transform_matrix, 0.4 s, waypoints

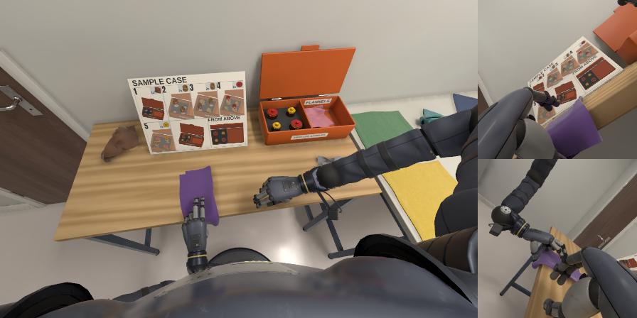R 305 -122 923, 1 44 -90, 0 90 44, 28, tips 15 25 124, 24 68 125, 7 68 126, -10 40 66, -22 39 59. L 331 96 844, 82 0 -57, -57 0 -82, 91, tips 16 6 124, 24 -99 126, 6 -100 125, -10 -40 66, -22 -39 59. Base. Head -8 58. Camera 119 -10 1525, 52 -7 -85, -14 -99 0
right matrix: -1.000 0.002 0.008 0.305 0.005 0.898 0.439 -0.122 -0.006 0.439 -0.898 0.923; gripper: 0.028; thumb: 0.015 0.025 0.124; index: 0.024 0.068 0.125; middle: 0.007 0.068 0.126; ring: -0.010 0.040 0.066; little: -0.022 0.039 0.059
left matrix: -0.003 -0.572 0.820 0.331 -1.000 0.000 -0.004 0.096 0.002 -0.820 -0.572 0.844; gripper: 0.091; thumb: 0.016 0.006 0.124; index: 0.024 -0.099 0.126; middle: 0.006 -0.100 0.125; ring: -0.010 -0.040 0.066; little: -0.022 -0.039 0.059
base: 0.000 0.000 0.000
head: -0.139 1.013

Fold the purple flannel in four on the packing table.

right matrix: -1.000 0.002 0.008 0.305 0.005 0.898 0.439 -0.121 -0.006 0.439 -0.898 0.923; gripper: 0.029; little: -0.021 0.039 0.060
left matrix: -0.003 -0.571 0.821 0.312 -1.000 -0.001 -0.004 0.097 0.003 -0.821 -0.571 0.849; gripper: 0.074; thumb: 0.015 -0.003 0.124; index: 0.024 -0.092 0.125; middle: 0.006 -0.091 0.125; little: -0.021 -0.039 0.059
